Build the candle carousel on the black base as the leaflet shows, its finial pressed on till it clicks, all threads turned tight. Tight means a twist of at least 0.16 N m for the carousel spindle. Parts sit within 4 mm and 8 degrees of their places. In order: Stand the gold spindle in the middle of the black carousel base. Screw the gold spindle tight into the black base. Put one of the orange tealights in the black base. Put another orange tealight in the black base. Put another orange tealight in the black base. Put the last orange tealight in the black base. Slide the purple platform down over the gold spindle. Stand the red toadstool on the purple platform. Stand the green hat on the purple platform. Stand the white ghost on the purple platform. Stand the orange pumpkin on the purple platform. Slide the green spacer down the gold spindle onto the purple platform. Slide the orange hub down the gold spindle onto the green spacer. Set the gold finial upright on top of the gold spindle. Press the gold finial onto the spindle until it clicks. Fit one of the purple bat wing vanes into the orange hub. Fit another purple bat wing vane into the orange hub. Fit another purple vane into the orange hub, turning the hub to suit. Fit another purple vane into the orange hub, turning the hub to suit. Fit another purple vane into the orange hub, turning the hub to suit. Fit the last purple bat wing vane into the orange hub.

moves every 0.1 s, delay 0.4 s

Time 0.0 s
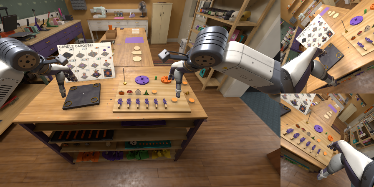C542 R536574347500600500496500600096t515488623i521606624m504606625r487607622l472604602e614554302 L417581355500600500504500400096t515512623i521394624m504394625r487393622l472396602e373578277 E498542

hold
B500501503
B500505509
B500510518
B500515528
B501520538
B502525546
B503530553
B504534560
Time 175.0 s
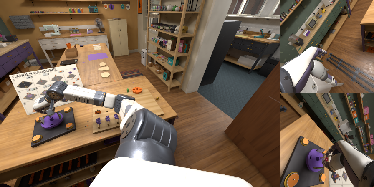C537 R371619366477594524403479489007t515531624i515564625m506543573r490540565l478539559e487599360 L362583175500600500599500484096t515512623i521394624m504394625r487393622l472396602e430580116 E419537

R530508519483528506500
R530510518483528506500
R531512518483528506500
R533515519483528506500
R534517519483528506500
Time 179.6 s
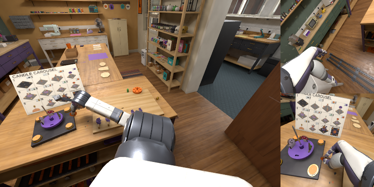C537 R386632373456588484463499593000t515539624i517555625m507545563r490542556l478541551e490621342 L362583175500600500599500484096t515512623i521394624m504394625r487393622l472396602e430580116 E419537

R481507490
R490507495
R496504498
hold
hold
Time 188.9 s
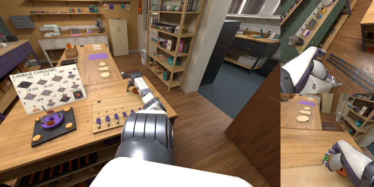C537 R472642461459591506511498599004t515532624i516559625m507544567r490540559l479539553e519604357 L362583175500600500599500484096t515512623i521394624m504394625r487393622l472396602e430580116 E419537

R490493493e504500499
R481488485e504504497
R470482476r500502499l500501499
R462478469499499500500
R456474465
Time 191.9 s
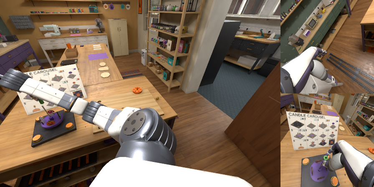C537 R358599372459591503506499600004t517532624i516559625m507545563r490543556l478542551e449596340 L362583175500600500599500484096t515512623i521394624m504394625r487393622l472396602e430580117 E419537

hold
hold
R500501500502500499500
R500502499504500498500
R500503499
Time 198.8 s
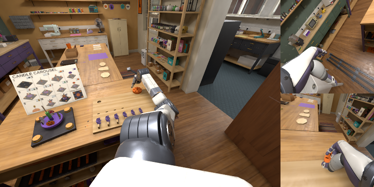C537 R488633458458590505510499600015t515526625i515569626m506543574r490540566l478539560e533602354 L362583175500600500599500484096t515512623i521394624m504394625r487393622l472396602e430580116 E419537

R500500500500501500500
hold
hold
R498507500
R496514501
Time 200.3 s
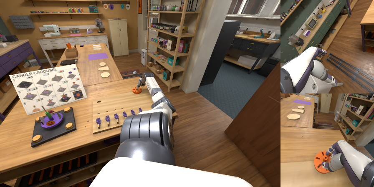C537 R494643463459591506511498599015t515526625i515569626m506543574r490540566l478539560e530602355 L362583175500600500599500484096t515512623i521394624m504394625r487393622l472396602e430580116 E419537

Ri500494500
Rt499506500i500494500
Rt499506500i500494500
Rt500502499i501493499
Rt501506498i501494498m500500499
Rt501512496i502489496m500500497r500500497l501501498
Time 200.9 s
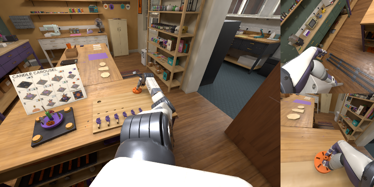C537 R494643463459591506511498599005t515533625i515562626m506543574r490540566l478539560e530602355 L362583175500600500599500484096t515512623i521394624m504394625r487393622l472396602e430580116 E419537

Rt502518494i502486495
Rm500500497r500500497l501501497
R500497500m500500497r500500497
R500494500i503485495m500500497l500500498
R500489500m500500497r500500497l500500498
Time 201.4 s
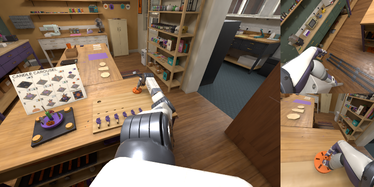C537 R494643463459591506511498599002t515534625i516559626m506543572r490540564l479539558e530602355 L362583175500600500599500484096t515512623i521394624m504394625r487393622l472396602e430580116 E419537

R500485500
R500486500t503515495m500500497r500501497l500501498
hold
R500498500499500500500t504515495m500500497r500501497l500501498
hold
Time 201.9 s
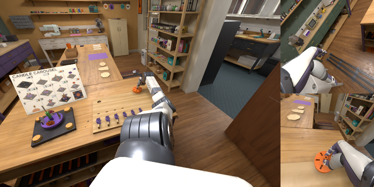C537 R494639463459591507511498599001t514535624i517560626m506544568r490540560l479540555e530601355 L362583175500600500599500484096t515512623i521394624m504394625r487393622l472396602e430580116 E419537

Rm500501498r500501498l500501498
R498500498
R489495492
R477489484
R465482475
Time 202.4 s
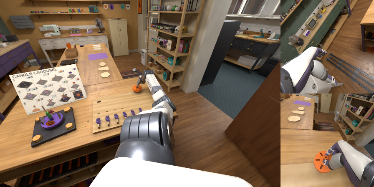C537 R494638463459591506511499599001t514535624i517560626m506544564r490542557l478541552e531600356 L362583175500600500599500484096t515512623i521394624m504394625r487393622l472396602e430580116 E419537

R456479470500501500500t505515495m500501499r499501500e504509492
R451478466500502500500
R449477465
R448476464500502501500
R448476465500503501500
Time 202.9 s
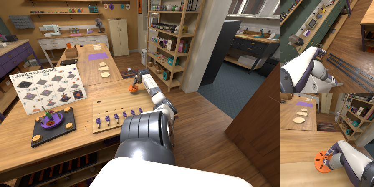C537 R481631454459591506512498599002t515535624i517560626m506545564r490542556l478542551e532604352 L362583175500600500599500484096t515512623i521394624m504394625r487393622l472396602e430580116 E419537

R448477465499503500500
R448477465499503500500e481491512
R448478464500503500500e479488514
R448478464500503500500
R447479464500503500500
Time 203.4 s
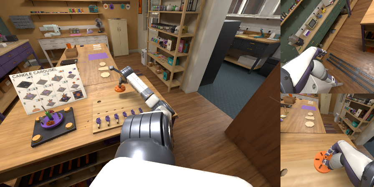C537 R454619436459591509517498599002t516535624i517560626m506546563r490543556l478542551e527606353 L362583175500600500599500484096t515512623i521394624m504394625r487393622l472396602e430580116 E419537

R447481464500504500500
R447484464500504500500
R447486463499504500500
R447488463499504500500
R446489463499504500500
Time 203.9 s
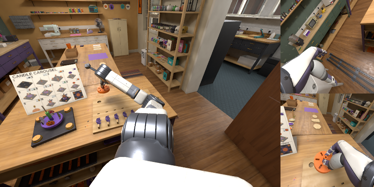C537 R427609418460591512524497597002t516535624i517560626m506546563r490543556l478542551e513600361 L362583175500600500599500484096t515512623i521394624m504394625r487393622l472396602e430580116 E419537

R445489462500503500500
R444488462500503501500
R445489462500503501500
R445489462
R445490462500502500500
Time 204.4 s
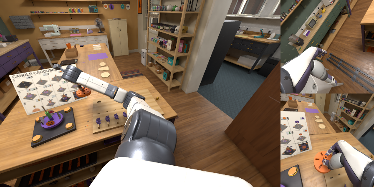C537 R400603399461591515531498595002t516535624i517560626m506546563r490543556l478542551e485597360 L362583175500600500599500484096t515512623i521394624m504394625r487393622l472396602e430580116 E419537

R446492462500502500500
R449495465
R456499470501501501500e463486473
R469504479e476490481
R482509487
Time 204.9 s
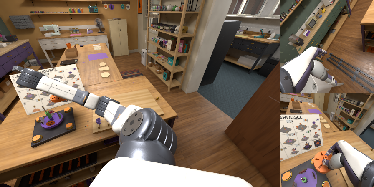C537 R372598380462591516535498593002t516535624i517560626m506546563r490543556l478542551e455594346 L362583175500600500599500484096t515512623i521394624m504394625r487393622l472396602e430580116 E419537

R492508494
R497504498
R499501499
hold
hold
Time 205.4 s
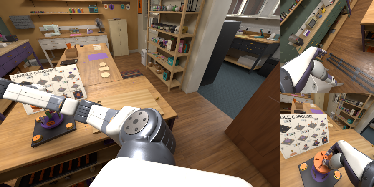C537 R358600370461591518536497593002t517535624i517560626m506546563r490543556l478542551e443591337 L362583175500600500599500484096t515512623i521394624m504394625r487393622l472396602e430580116 E419537

hold
R501501500502494498500
R501502500504488496500
R501502500503490497500
hold
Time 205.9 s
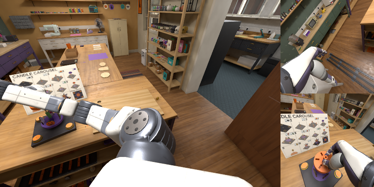C537 R357600370461590517536498593002t517535624i517560626m506546563r490543556l478542551e443591337 L362583175500600500599500484096t515512623i521394624m504394625r487393622l472396602e430580116 E419537

hold
hold
R500499500500500499500
R500499501500499498500
R500500501
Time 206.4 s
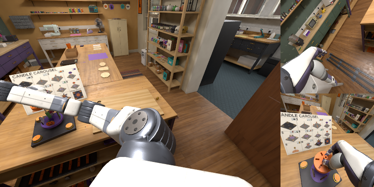C537 R358601370463591516525493597002t517535624i517560626m506546563r490543556l478542551e446592339 L362583175500600500599500484096t515512623i521394624m504394625r487393622l472396602e430580116 E419537

R500502500
R500504500
R500505500
R500505500
R500505500
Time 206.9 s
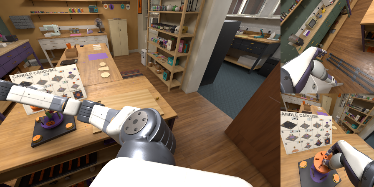C537 R358601370464592516524493597002t517535624i517560626m506546563r490543556l478542551e446592339 L362583175500600500599500484096t515512623i521394624m504394625r487393622l472396602e430580116 E419537

R500504500
Rt503514496i501484494
hold
hold
R501506499501501500500
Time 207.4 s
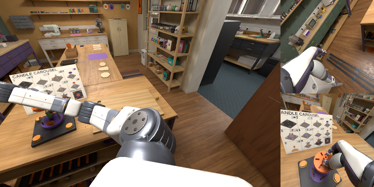C537 R358604370464592516524493597002t517535624i517560626m506546563r490543556l478542551e446593339 L362583175500600500599500484096t515512623i521394624m504394625r487393622l472396602e430580116 E419537

R501513499
R500519499500501501500
R500520500
R500519500500500500500
R500516500
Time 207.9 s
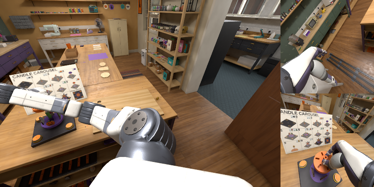C537 R358607370464592517525492596003t518535625i516559626m506546563r490543556l478542551e447594338 L362583175500600500599500484096t515512623i521394624m504394625r487393622l472396602e430580116 E419537

R500511500t501515495
R500507500
R500503500
hold
hold
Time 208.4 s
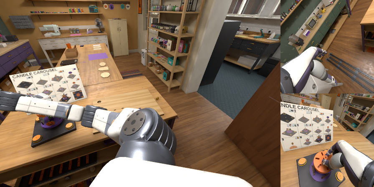C537 R358615370464592517525492596002t518535625i516559626m506546563r490543556l478542551e448598337 L362583175500600500599500484096t515512623i521394624m504394625r487393622l472396602e430580116 E419537

Rt500508498i501492498
Rt500499500i500499500
Rt500498500i500502500
Rt500496500i499504500
Rt500490499i500510499m500500502r500499502l500499501
Rt499491499m500498507r500498504l500500503
Rt498495500i500505500m500499505r500499503l500499504
Rm500499507r500499506
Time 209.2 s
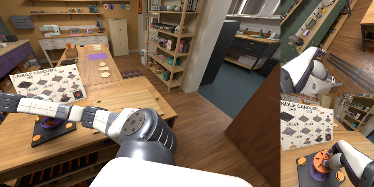C537 R358616370464592517526492596006t517532625i515562626m506546563r490543556l478542551e449598337 L362583175500600500599500484096t515512623i521394624m504394625r487393622l472396602e430580116 E419537

R501494500i500499500m500500502l501498505
R503483499m500500502r500499505l501498503
R510479501m500500502r500500502l501499503e505495510
R521485505500499500500r500500502e516500517
R535498512500497499500m500500502
